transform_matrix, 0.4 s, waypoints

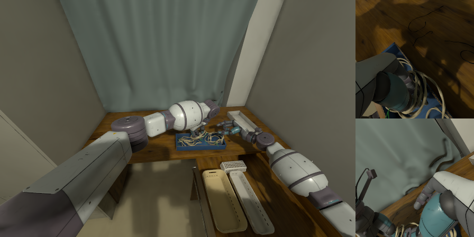R 782 -281 234, 19 94 -29, 98 -17 8, 29, tips 21 24 153, 22 92 155, 9 54 93. L 794 -164 154, 1 -38 -92, -12 -92 38, 0, tips 22 -51 155, 30 -67 156, 6 -63 155. Base. Head 0 36. Camera 173 0 750, 81 0 -58, 0 -100 0
right matrix: -0.028 0.982 0.186 0.782 0.304 -0.169 0.938 -0.281 0.952 0.083 -0.294 0.234; gripper: 0.029; thumb: 0.021 0.024 0.153; index: 0.022 0.092 0.155; middle: 0.009 0.054 0.093
left matrix: 0.992 -0.123 0.007 0.794 -0.111 -0.918 -0.381 -0.164 0.053 0.377 -0.925 0.154; gripper: 0.000; thumb: 0.022 -0.051 0.155; index: 0.030 -0.067 0.156; middle: 0.006 -0.063 0.155
base: 0.000 0.000 0.000
head: 0.002 0.621

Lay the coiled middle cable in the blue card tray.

right gripper: 0.028; index: 0.021 0.092 0.155; middle: 0.009 0.053 0.092
left thumb: 0.026 -0.089 0.137; index: 0.028 -0.040 0.144; middle: 0.007 -0.052 0.149
